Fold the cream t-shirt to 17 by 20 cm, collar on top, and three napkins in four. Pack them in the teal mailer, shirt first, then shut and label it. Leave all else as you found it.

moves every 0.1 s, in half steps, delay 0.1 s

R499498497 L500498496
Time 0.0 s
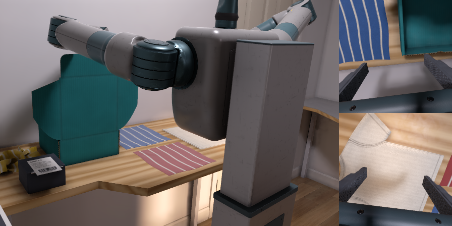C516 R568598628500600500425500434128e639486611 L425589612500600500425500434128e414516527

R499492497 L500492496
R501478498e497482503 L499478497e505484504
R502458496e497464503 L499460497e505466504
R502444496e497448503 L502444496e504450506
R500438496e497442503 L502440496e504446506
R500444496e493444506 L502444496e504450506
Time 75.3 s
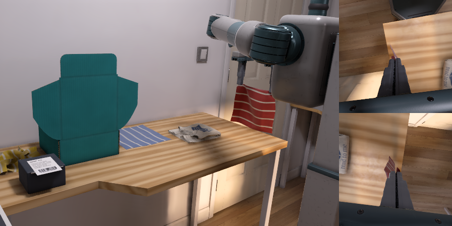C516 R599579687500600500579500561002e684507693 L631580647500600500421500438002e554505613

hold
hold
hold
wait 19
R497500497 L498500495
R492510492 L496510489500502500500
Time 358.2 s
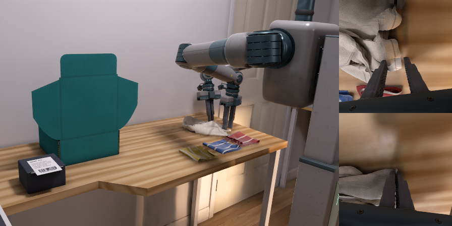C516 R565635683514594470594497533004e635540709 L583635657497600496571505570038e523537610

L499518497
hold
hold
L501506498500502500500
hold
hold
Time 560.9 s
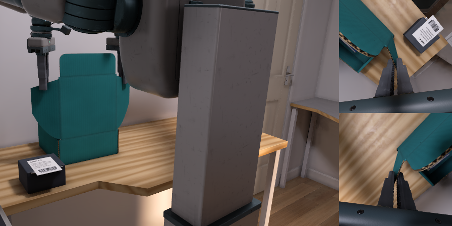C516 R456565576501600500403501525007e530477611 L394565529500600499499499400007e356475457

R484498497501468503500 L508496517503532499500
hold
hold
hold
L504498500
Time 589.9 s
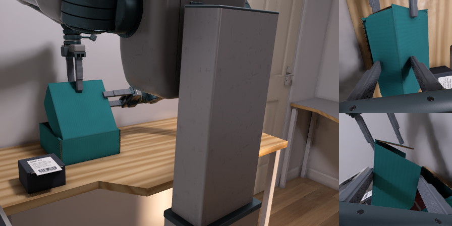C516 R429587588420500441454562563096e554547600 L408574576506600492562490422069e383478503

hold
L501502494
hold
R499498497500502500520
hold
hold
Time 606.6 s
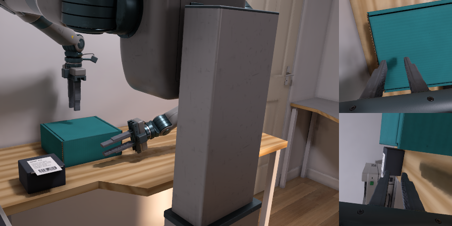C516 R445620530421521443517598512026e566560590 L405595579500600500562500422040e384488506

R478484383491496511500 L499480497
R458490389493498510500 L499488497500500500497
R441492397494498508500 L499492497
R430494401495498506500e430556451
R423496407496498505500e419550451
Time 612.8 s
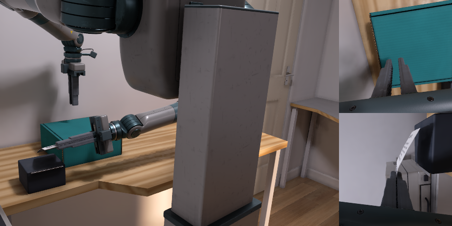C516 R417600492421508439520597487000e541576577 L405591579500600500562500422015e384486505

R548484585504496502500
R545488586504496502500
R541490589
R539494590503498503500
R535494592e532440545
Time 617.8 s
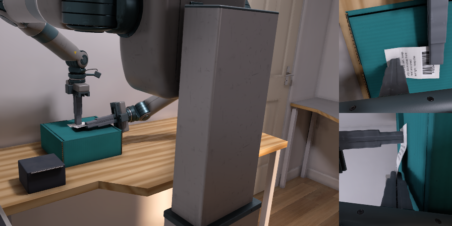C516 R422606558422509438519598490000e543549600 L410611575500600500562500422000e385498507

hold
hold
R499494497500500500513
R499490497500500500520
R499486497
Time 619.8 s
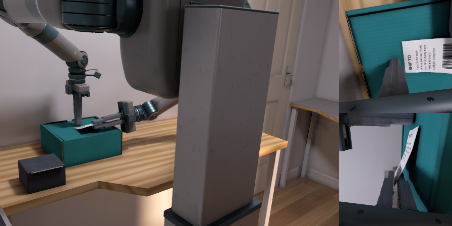C516 R431603553422509438515599495000e553548600 L410611575500600500562500422000e385498507

R499506497491502491500 L496466498
R499502497494500495500 L495470498
L496478498
hold
hold
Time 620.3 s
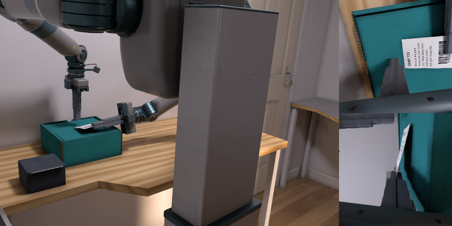C516 R430604553422508438519598489000e552549600 L409605575500600500562500422000e384494506

L499496497
hold
hold
R492490503504500502500e486492507 L500496496
R482484512505500502500e479488508 Le505498504
R470482519505500504500e468486508
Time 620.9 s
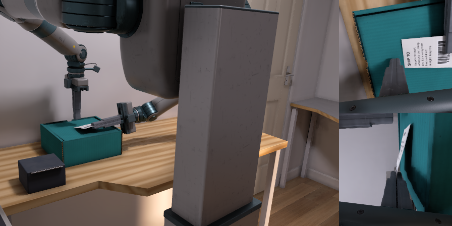C516 R430604553422508438519598490000e552548600 L409605575500600500562500422000e384494506

R461484524504500502500e460490506
R460492526499500497500 L502500496
R465500524492500492500 L502506496
R475506517487502490500 L502512495
R486510511485502489500 L503516493
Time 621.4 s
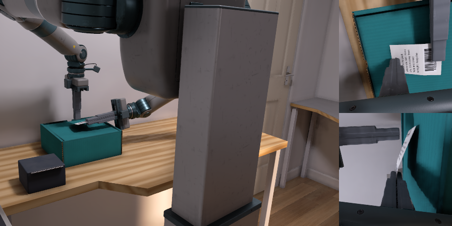C516 R423602558422509438520597489000e545546601 L409605575500600500562500422000e384493506

R495508502487502490500 L503518493
R498506499491502491500 L502518495
hold
L500506496
hold
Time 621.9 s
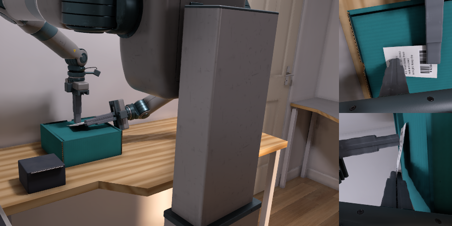C516 R422604560422509438525595481000e542547601 L410609575500600500562500422000e385496507

hold
hold
L501506498
L498514499
L498518499
L498518499
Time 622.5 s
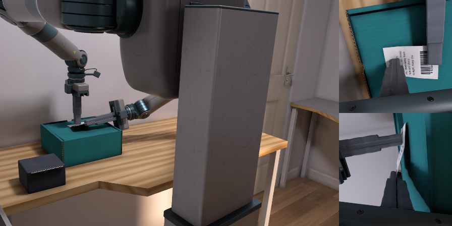C516 R422604560422509438525595481000e542547601 L409611575500600500562500422000e385497507

L499514497
L499510497
L499510497
hold
R500498496
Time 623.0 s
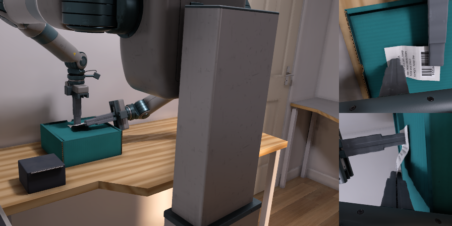C516 R422604560422509438525595481000e542547601 L409612575500600500562500422000e385498507

hold
hold
R500496496500500500514
hold
R503496493
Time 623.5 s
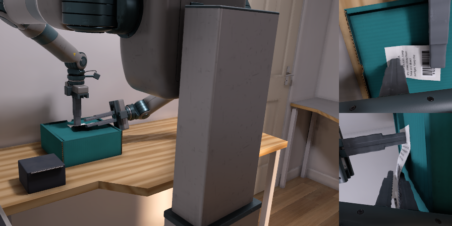C516 R422604559422508438525595481015e542547601 L409612575500600500562500422000e385499507

R508496486504500502500
R517496477508498506500
R528496467512498508500
R536494464515498511500
R540494465516498514500
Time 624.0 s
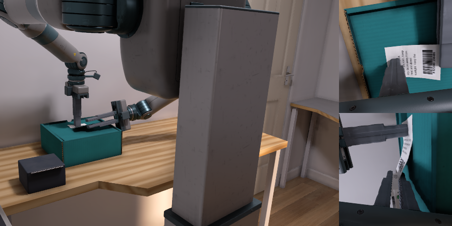C516 R425603556422509438523596485014e545547601 L409612575500600500562500422000e385499507

R533494475
hold
hold
R500500496502500501500
hold
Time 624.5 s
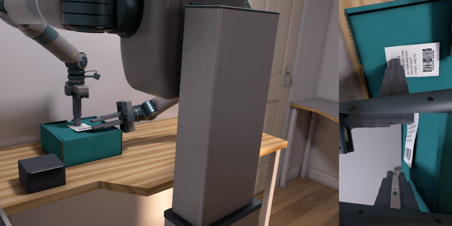C516 R430603552422508438517598492014e552548600 L409612575500600500562500422000e385499507

hold
R501498498
R509496500502500501500 L500502496
R525496507505500504500 L500494496
R543494517508498506500e530484507 L503486493
R558492526511498509500e542478508 L508476488
R569488533511498509500 L517472477
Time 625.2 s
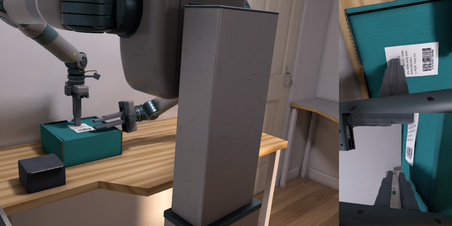C516 R433603554422509438516599494014e555548600 L409612575500600500562500422000e385498507

R572490539511498509500 L528478462
R573490543510498507500 L533492456
R571492547508498506500 L530508458
R568494548506500505500 L519518471
R568494548506500505500 L510524483
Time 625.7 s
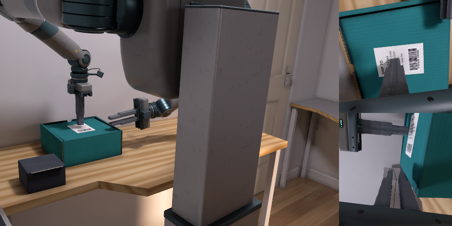C516 R447601562422509438510599501014e566542602 L414609569500600500562500422000e383494505

R562494543506498505500 L505522489
R550492535505498504500
R533494524
hold
R507498503
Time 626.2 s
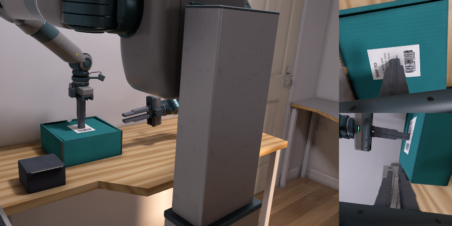C516 R458600571422509438507600505014e574538601 L415612567500600500562500422000e383495505

hold
hold
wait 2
L500498496
L502490495
L507482490
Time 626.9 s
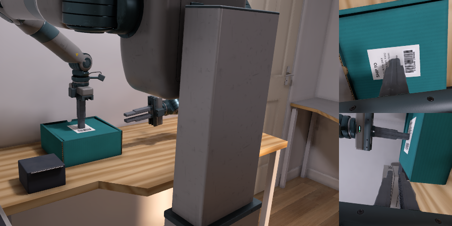C516 R459600572422509438507600505014e575538601 L415612567500600500562500422000e383495505

L513474482
L520476470e497474497
L529486460
L529502460
L524512467e494520495
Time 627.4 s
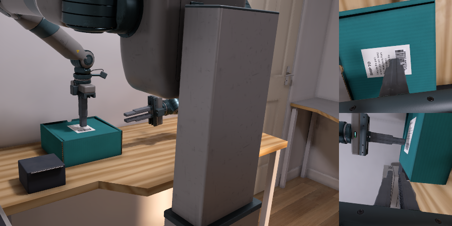C516 R459600572422509438507600505014e575538601 L419609562500600500562500422000e382491504

L513520480e491534491
L508522488e492538492
L503518493e495534496
Re494498504 Le498518499
hold
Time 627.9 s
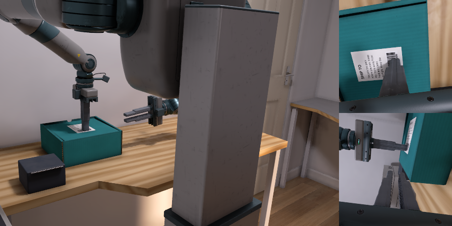C516 R459600571422509438507600505014e575538601 L421612560500600500562500422000e381495503

L500506496
L500498496
L499488497500500500520
L488478501498500499500
L476470505497500497540
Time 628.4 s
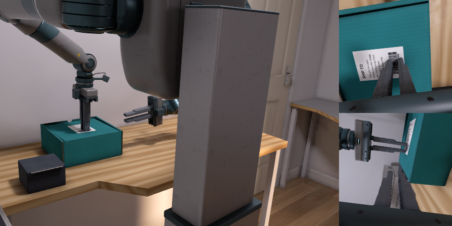C516 R459600572422509438507600505014e575538602 L421611560500600500562500422020e381495503

L458474512495500496535
L447486516495500496516
L451502516495500496500
L462514512
L479518504
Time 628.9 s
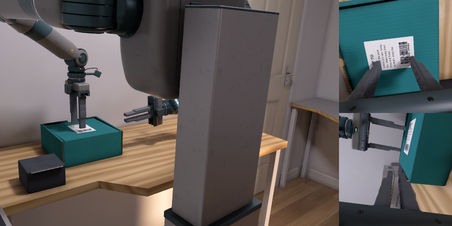C516 R459600572422509438507600505014e575538602 L413608563503600497562496422066e378495500

L491520500
L496520498
L499522497
L499518497
hold
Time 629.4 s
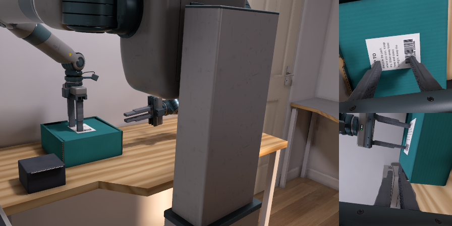C516 R459600571422509438507600505014e575538602 L411612563503600497562495422066e378499500

hold
hold
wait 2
L500506496
L500500496
hold
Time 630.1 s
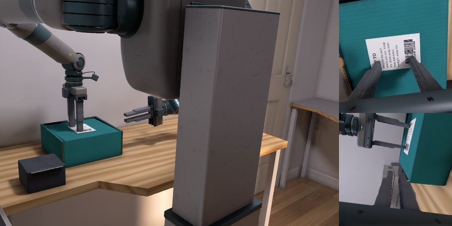C516 R459600571422509438507600505014e574538602 L411612563503600497562496422066e379499501

L502500496
L504500500
L509500504
L516500509
L519500511
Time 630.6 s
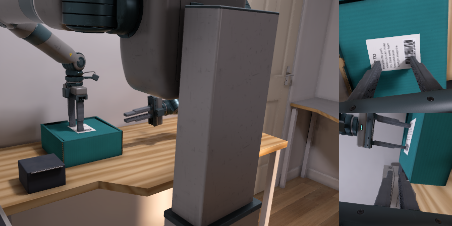C516 R459600572422509438507600505014e575538602 L412612564503600497563496422066e379499501

L516500507
L512500503
hold
hold
hold
L501496498
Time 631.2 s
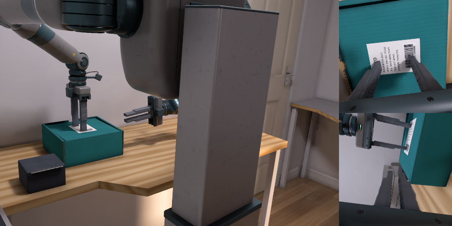C516 R459600572422509438507600505014e575538602 L414612566503600496563496422066e381499503

L501492498
L508488501
L515484507
L528488515
L537492521
L537500521
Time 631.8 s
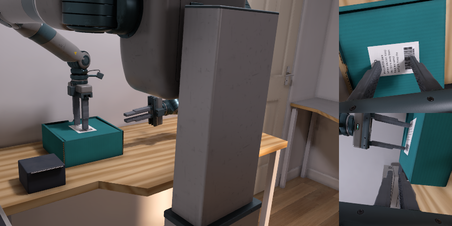C516 R459600572422509438507600505014e575538602 L416610567503600496562495422066e382498504

L528508515
L516516509
L507520503
L503516499
hold
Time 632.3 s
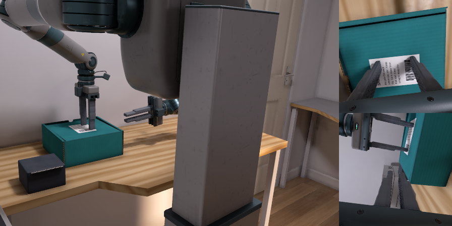C516 R459600572422509438507600505014e575538602 L421612570503600496562495422066e386501508

hold
hold
L500502496
L500494496e503494503
L500480496
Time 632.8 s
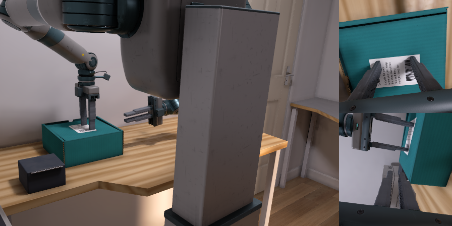C516 R459600571422509438507600505014e575538602 L421612570502600497563496422066e386501508

L501468498
L502470496
L500480496
hold
L499496497
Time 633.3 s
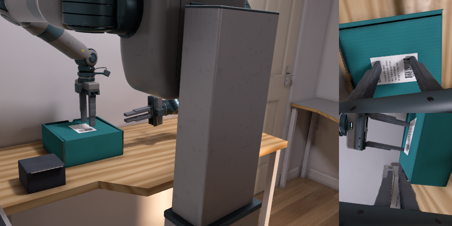C516 R459600572422509438507600505014e575538602 L422608570503600496562495422066e386497508

hold
hold
hold
R513490501502500501515 L500474491502500501508
R524480504502500501540 L498448486502500501521
R542468510 L495418476
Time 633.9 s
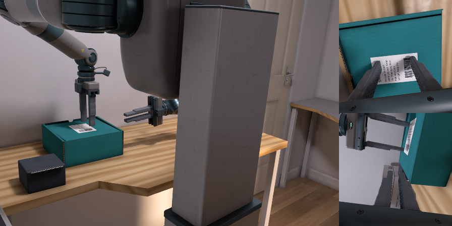C516 R460600572422509438507600505026e575538602 L422607570503600496562495422066e385496507

R552462510500500500518 L496402465501500503509
R560458512 L493394453503500503500
R562458512500500500514 L489396440503500503506
R562458512 L485402430
R559460511500500500513 L480408421500500500506e459428434
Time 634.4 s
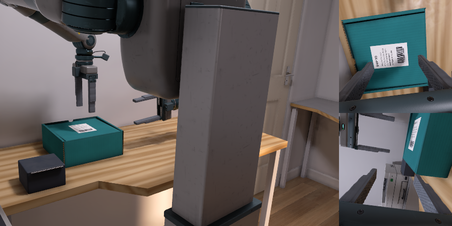C516 R470593574422509438507600506086e585531601 L420589564501600499562498422102e380482500

R558462508 L477418413500500500500e460430427
R556466507500500500511 L476426406500500500507
R554468507 L475434399
R550470507500500500505 L475440399500500500500
R541474505 L476452411
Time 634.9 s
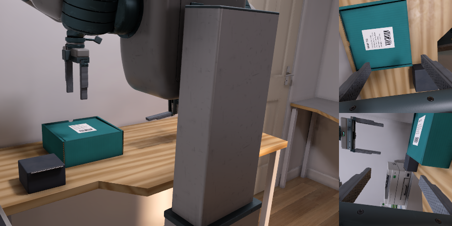C516 R482586577422509438507600506110e595523599 L416573547500600500563500422115e371467485

R530480502 L481466430
R517488501 L489480456
L495490478
hold
hold
